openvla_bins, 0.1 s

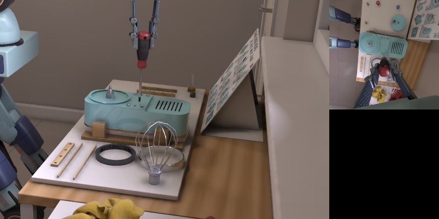R -58 -184 1418, -6 93 36, 96 -4 28, 31. Base. Camera 1366, 6 -93 -35

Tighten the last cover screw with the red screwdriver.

128 128 129 131 91 114 40 128 128 128
